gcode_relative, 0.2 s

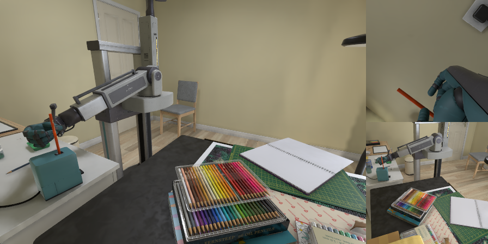R 179 -651 206, 99 7 14, 6 -100 7, 10, tips 17 27 104, 17 68 105, 6 36 87, -9 32 78, -19 33 70. Camera 787 -888 412, -44 84 -32, 88 47 2

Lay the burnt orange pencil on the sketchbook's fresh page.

G91 G1 X9.4 Y-0.4 Z1.0 A0.0 B0.0 C0.0 S10.4
